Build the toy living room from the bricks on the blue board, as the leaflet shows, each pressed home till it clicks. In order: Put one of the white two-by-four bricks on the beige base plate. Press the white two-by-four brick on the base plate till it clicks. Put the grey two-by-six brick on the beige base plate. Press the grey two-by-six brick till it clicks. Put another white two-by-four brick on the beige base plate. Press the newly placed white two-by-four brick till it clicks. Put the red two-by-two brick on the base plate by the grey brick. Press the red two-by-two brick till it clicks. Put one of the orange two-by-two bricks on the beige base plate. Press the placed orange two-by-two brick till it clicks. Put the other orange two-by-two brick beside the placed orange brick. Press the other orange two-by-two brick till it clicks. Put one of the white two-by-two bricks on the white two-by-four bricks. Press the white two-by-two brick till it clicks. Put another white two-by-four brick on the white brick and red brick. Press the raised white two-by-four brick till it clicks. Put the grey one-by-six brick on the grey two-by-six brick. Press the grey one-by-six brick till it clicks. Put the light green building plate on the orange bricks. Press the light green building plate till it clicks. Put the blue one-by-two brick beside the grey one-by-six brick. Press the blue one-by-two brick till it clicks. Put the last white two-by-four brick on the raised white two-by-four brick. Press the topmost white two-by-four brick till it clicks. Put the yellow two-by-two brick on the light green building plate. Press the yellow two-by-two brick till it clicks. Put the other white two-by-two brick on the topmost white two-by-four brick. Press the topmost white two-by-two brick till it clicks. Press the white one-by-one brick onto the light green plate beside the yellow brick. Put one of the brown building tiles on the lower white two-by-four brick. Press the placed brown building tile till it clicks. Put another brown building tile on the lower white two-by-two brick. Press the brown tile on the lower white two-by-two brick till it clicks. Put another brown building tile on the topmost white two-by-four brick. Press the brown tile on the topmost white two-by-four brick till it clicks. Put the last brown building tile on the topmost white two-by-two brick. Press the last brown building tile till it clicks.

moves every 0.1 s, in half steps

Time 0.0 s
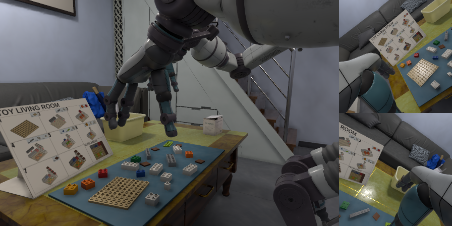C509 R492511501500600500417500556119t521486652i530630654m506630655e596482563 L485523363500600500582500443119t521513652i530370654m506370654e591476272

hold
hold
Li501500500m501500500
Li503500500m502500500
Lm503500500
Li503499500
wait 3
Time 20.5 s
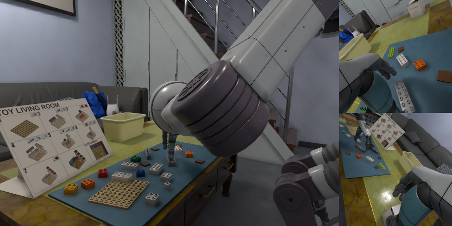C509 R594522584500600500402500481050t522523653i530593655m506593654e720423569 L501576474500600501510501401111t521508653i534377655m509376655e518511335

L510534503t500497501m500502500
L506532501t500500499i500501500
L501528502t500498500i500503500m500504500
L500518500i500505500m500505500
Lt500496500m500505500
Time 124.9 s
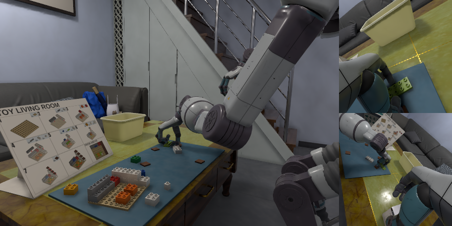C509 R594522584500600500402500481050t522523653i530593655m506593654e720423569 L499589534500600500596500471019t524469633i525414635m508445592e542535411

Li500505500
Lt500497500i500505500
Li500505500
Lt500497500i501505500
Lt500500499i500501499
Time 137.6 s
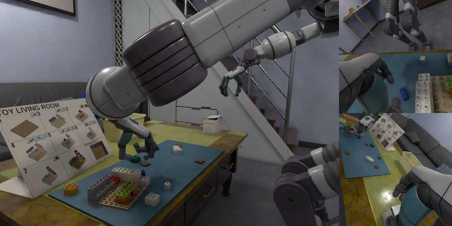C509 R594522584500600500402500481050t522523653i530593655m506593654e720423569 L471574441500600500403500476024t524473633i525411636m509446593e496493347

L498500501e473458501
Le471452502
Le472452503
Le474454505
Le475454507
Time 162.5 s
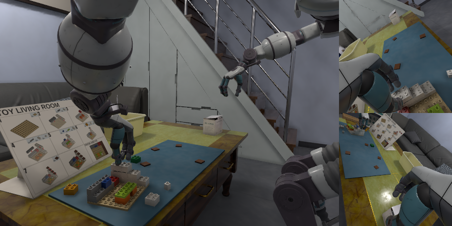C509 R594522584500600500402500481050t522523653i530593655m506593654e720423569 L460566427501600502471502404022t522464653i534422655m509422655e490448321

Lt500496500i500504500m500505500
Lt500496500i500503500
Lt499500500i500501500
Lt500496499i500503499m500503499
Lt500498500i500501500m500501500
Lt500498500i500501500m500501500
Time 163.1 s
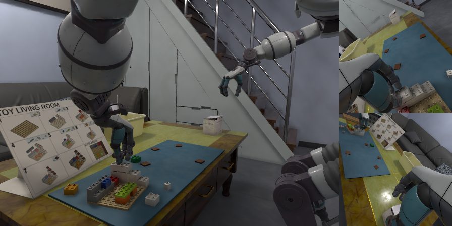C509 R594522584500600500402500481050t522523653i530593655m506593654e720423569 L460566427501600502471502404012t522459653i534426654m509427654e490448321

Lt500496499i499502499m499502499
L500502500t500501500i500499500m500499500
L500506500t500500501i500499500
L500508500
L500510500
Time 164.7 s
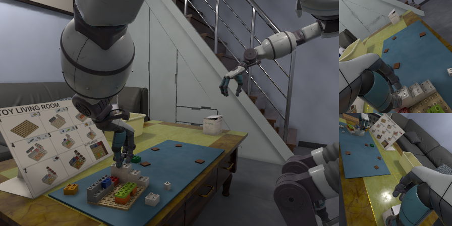C509 R595522584499600500402499481050t522523653i530593655m506593654e720423569 L460569428499600503470503405013t520461653i534427654m509428650e490450322

hold
L500520493t501496499m500499502
L498500494t501500500m500501500e497492502
L495484494t500501500i500499500m500501500
L491470494499498498500i500501500
L476466488500494500500t500503500i500497500m500496501
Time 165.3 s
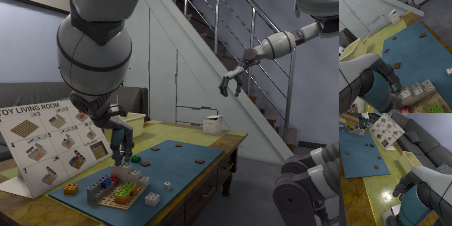C509 R594522584500600500402500481050t522523653i530593655m506593654e720423569 L459566427501600502471502404013t520461653i534426654m509429650e491448321

L457474480500490500500t501505500i500493500m500490503
L434490470500486500500t501508500i500489500m500485504
L418504462500484500500t501510500i500488500m500484503e500500500
L403514455500482500500t500511500i500488500m500485502e496506508
L398520452500480500500t500508500e494514515
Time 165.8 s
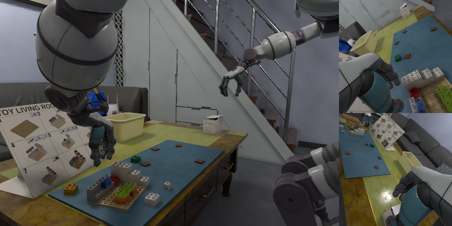C509 R594522584500600500402500481050t522523653i530593655m506593654e720423569 L442564419500600502482502402040t521472653i534413655m509410654e491447320

L406524456500482500500i500495500m500496500e493522518
L419528463500484500500e493522520
L438528472500488500500m500502500e493520520
L453526478500490503500
L470528487500494503500
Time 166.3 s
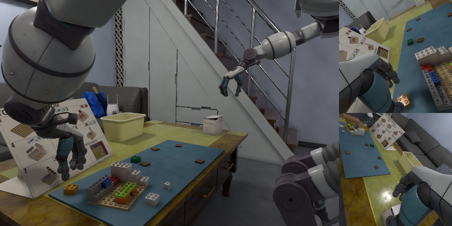C509 R594522584500600500402500481050t522523653i530593655m506593654e720423569 L423570410501600503495503400048t521476653i534408655m509407654e489453325

L482528493500496503500
L492520496
hold
hold
hold
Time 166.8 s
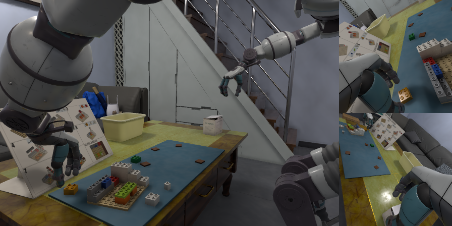C509 R594522584500600500402500481050t522523653i530593655m506593654e720423569 L421574409500600503497503400048t521476653i534408655m509408654e489456326

L508512504
L513524508t500498500i500502500m500502500
L513534508i500501500m500501500
L506534505t501495500i500502500m500502500
L504532502t500499500
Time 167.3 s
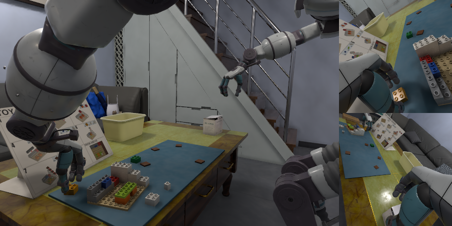C509 R594522584500600500402500481050t522523653i530593655m506593654e720423569 L423580410500600503497503400044t521473653i534410654m509409654e489459328

L502528499t500498500
L500516500t500495499i500503500m500503499
Lt500499500i500501500m500501500
Lt500496500i500502500m500502500
Lt500500501
Lt500496500i500505500m500504500
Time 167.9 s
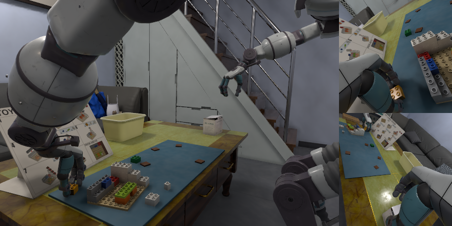C509 R594522584500600500402500481050t522523653i530593655m506593654e720423569 L423583410500600503497503400037t521470654i534412654m509412654e489461329

Lt500495500m500505500
Lt500494500i500505500
Li500505500m500505500
Lt500501500i500501500m500501500
Lt500497499i500501500
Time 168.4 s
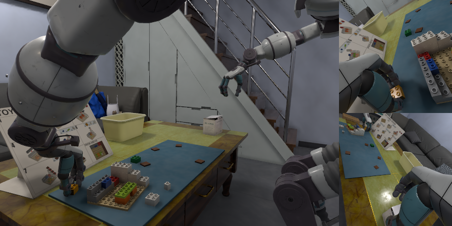C509 R594522584500600500402500481050t522523653i530593655m506593654e720423569 L423583410500600503497503400030t521467654i534417655m509417655e489461329

Lt501492498i499502499m500502499
L500498500t501489497i499504499m500503498
L500482500m500504499e496482498
L502466499i500505499m500505499
L509450498500502500500
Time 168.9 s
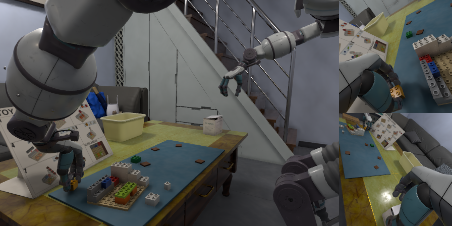C509 R594522584500600500402500481050t522523653i530593655m506593654e720423569 L423579410500600503497503400027t522465653i534417655m509417655e489458328

L522450496
L534452492500506500500
L550462487499510498500
L571470481499514498500
L590476477500516497500e529468445
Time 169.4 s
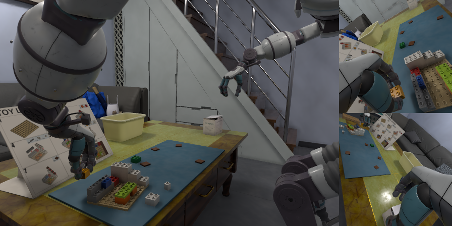C509 R594522584500600500402500481050t522523653i530593655m506593654e720423569 L436569407500600502489502401027t522465653i534417655m509417655e493450318

L607486472500518497500e532472446
L611494474500520497500e534478449
L602502475499518498500e533484455
L587506479499514498500e526486465
L567510482500512497500
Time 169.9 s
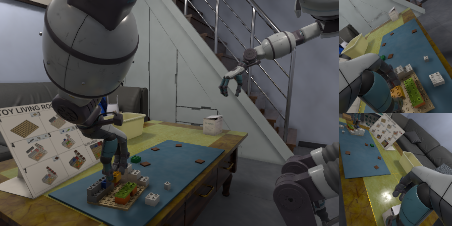C509 R594522584500600500402500481050t522523653i530593655m506593654e720423569 L461568401500600502475502403027t522465653i534417655m509417655e501445305

L550512487500510497500
L534522492
L519524495500504500500
L509518498
L502508499
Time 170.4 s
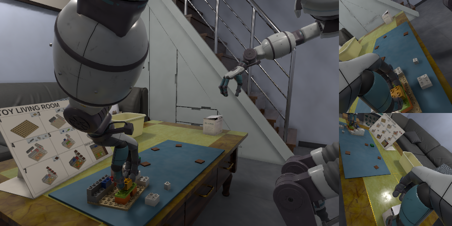C509 R594522584500600500402500481050t522523653i530593655m506593654e720423569 L467572400501600502471502404027t522465653i534417655m509417655e503445304

hold
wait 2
L500502500503500500500
L500506500506498501500
L500508500
L500506500
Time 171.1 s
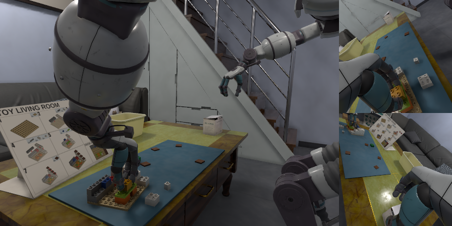C509 R594522584500600500402500481050t522523653i530593655m506593654e720423569 L467573400500600504471504404027t522465653i534417655m509417655e503446304

L501506502
L503506500
L504506499
hold
L504506502
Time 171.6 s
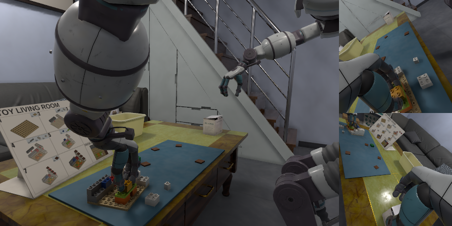C509 R594522584500600500402500481050t522523653i530593655m506593654e720423569 L468574400500600504472504404027t521465653i534417655m509417655e503447304

L499504506
L497504502
L494504499
L498504494
L501504494t500493499i499503499m500503499
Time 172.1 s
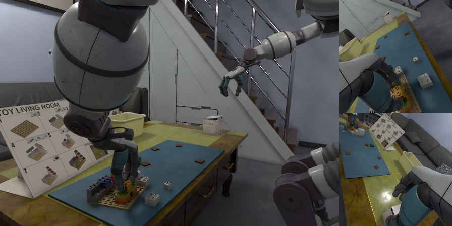C509 R594522584500600500402500481050t522523653i530593655m506593654e720423569 L467574400500600504471504404027t522465653i534417655m509417655e503447304

L503504498t500498500i500501500m500501500
L501504502t500501500i500501500m500501500
L501502502t500501500i501500500m500499500
L501500502t500501500i500499500
L503486500497502500500t500501500m500499500
L504474499496502498500t500498500i500501500m500501500
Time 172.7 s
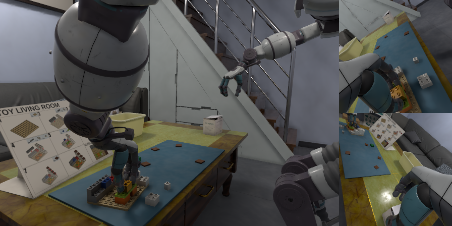C509 R594522584500600500402500481050t522523653i530593655m506593654e720423569 L468573400500600504471504404031t522467653i534416655m509416655e503446304

L504470499i500502500
L502480499t500498500
L500490500t499500500
Lt500501500
hold
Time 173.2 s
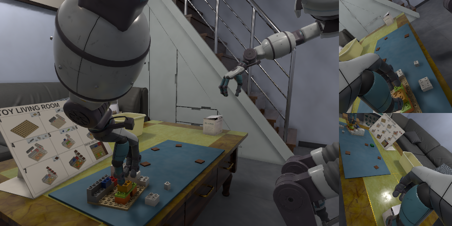C509 R594522584500600500402500481050t522523653i530593655m506593654e720423569 L468569400501600503471503404028t521466653i534418655m509417655e504445302

Lt500499500i500502500m500502500
Lt500496500i500506500m500506500
hold
Lt500496500i500506500m500506500
Lt500496500
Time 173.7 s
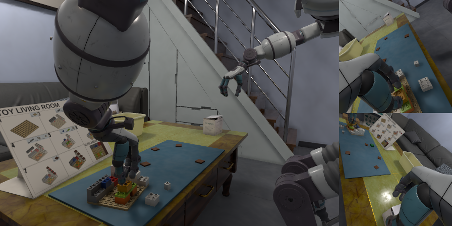C509 R594522584500600500402500481050t522523653i530593655m506593654e720423569 L468569400501600503471503404017t522462653i534424655m509424655e504445302

Lt500501500i499501500m500501500
Lt500497499i499503499m500503499
Lt500499500i499500500m500501500
Lt500499500i500501500
Lt500497499i500501499m499502499
L500502500t500493498i500504499m499504498
L500506500t500499500i500499500m500499500
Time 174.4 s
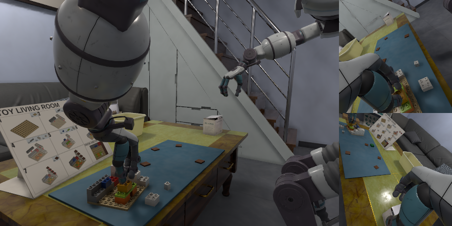C509 R594522584500600500402500481050t522523653i530593655m506593654e720423569 L468569400501600503471503404009t522457652i533428654m509427654e504445302

L500508500m500498501
L500510500
L502512499
L502516499
L502518496
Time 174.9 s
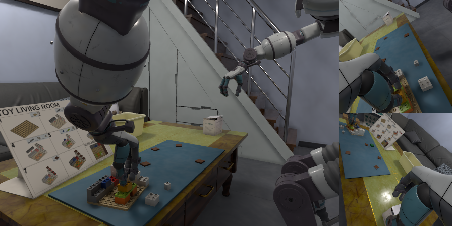C509 R594522584500600500402500481050t522523653i530593655m506593654e720423569 L468571400501600503471503404012t522458653i533426654m509426654e503446303

L502522496m501499501e493500508
L501526494t500498500i500501500
L501530494t500495499i500502499m500500501
L501532494
hold
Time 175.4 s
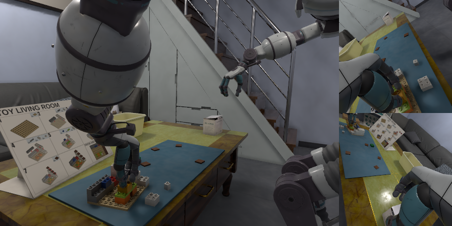C509 R595522584500600500402500481050t522523653i530593655m506593654e720423569 L469572400500600504470504405012t521460653i533428654m509429650e503445304

L501530494
hold
hold
L499514496
L498500494t501497500i500498501m500496504
L499486496t501500500i500497501m501495504
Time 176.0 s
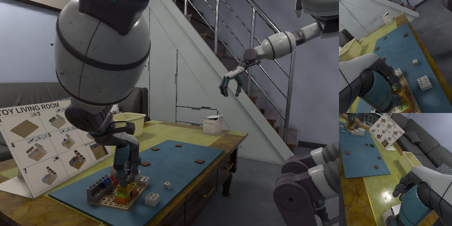C509 R594522584500600500402500481050t522523653i530593655m506593654e720423569 L468571400501600503470503405009t521457653i533427654m508428652e503445303

L503474498499500498500t500504501i500495501m501494503
L519470498500504500500t500508500i500493500m501492501
L535476493500508500500t500510500i500491500m500490500
L554496489500512500500t500511500i500489500m500489500
L563516487500514500500t500512500i500488500m500489500
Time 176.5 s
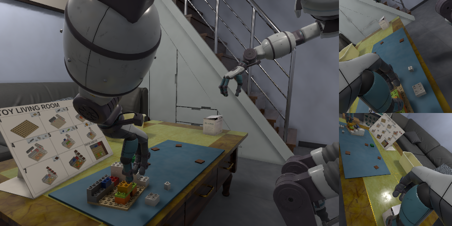C509 R594522584500600500402500481050t522523653i530593655m506593654e720423569 L477567398500600503464503407034t521469653i533415654m509414654e507442299

L560528490499514498500m500492500
L547528492499510498500
L529528495500506500500
L515528496
L504518499
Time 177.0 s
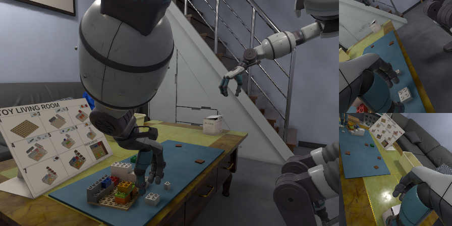C509 R594522584500600500402500481050t522523653i530593655m506593654e720423569 L485574396501600502459502409047t521476653i533408654m509408654e507444299

L500508500
hold
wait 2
L508510501500502500500e493502508
L515520503t500497500i500501500m500502500e488504514
L515530503500502500500t500498500i500499500m499500500e488508514
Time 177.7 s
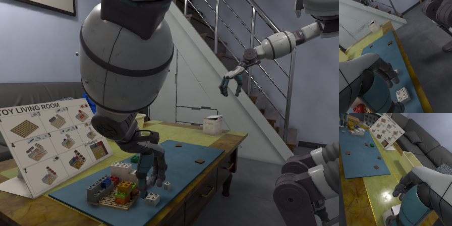C509 R594522584500600500402500481050t522523653i530593655m506593654e720423569 L487576397501600502458503409047t521475653i533408654m509408654e506445300

L508532501t500495500i500501500m500502500
L504530499t500499500
L501524502t500498500i500504500m500504500
L500516500t500496500i500504500m500505500
Li500504500m500505500
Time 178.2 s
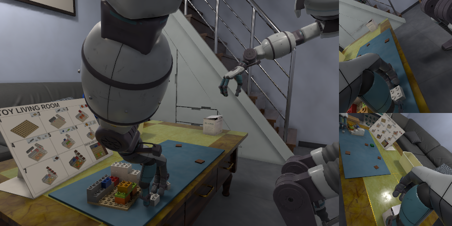C509 R594522584500600500402500481050t522523653i530593655m506593654e720423569 L488583397501600502458503409039t521471653i533411654m509412654e504448303

Li500504500m500505500
Lt500497500i500504500m500505500
Lt500497500i500504500m500505500
Lt500496500i500504500m500505500
Lt500501500i500504500m500499500
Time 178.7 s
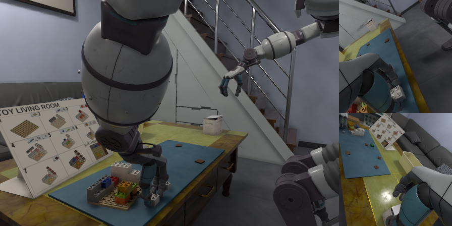C509 R594522584500600500402500481050t522523653i530593655m506593654e720423569 L488583397501600502458503409029t522467653i533417654m509418655e504448303

Li500504500m500499500
Lt500496499i500499500m500502499
Lt501491499i500500499m500505499
Lt501488498i500502499m500506498
L500498500t501490498
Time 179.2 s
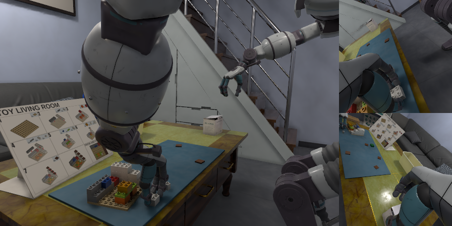C509 R594522584500600500402500481050t522523653i530593655m506593654e720423569 L488583397501600502458502409028t522466653i534417654m509419655e504448303

L500480500t500491498i500504499m499506498
L500460500
L497444502i499504499
L492438509
L484438515
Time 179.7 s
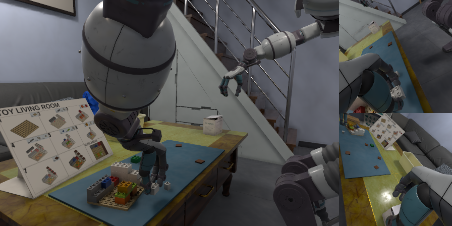C509 R594522584500600500402500481050t522523653i530593655m506593654e720423569 L487573398501600502458502409027t522466653i533418654m509419655e507444299

L474442525499498498500
L462448539499494498500
L446456554502492499500
L427468573502490499500e458506547
L414480585500490500500e442510569
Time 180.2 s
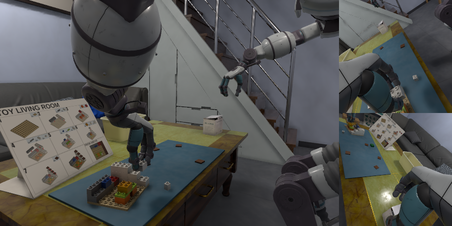C509 R594522584500600500402500481050t522523653i530593655m506593654e720423569 L476561409501600503462503407027t522466653i533418654m509419655e503443303

L413492587500490500500
L423500577500490500500
L440508560500490500500
L454510545
L471520527500496503500
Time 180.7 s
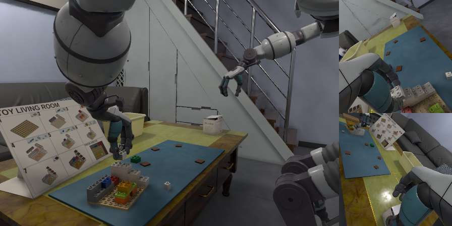C509 R594522584500600500402500481050t522523653i530593655m506593654e720423569 L458561426502600502470503405027t522466653i533418654m509419655e492447319

L482526519e487510525
L493520508501498502500e492502513
Le496500505
hold
hold
